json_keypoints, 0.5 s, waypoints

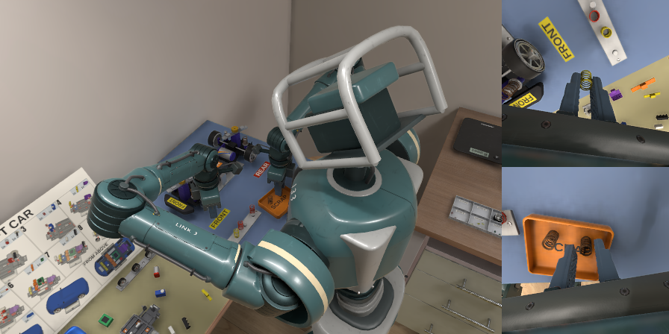R 318 -189 38, -1 -1 -100, 27 -96 1, 25. L 386 52 117, 0 0 -100, -76 65 0, 15. Base. Camera -125 494 938, 45 -55 -70, -80 -60 -4
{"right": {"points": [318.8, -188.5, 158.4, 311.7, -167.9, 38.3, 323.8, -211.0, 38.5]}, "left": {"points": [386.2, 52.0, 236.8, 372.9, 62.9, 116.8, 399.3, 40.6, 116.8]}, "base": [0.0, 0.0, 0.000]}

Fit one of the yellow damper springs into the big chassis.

{"right": {"points": [327.7, -154.1, 191.3, 317.1, -132.9, 71.3, 337.2, -176.2, 71.3]}, "left": {"points": [495.3, 37.7, 284.6, 488.8, 44.3, 164.5, 503.0, 30.2, 164.6]}}
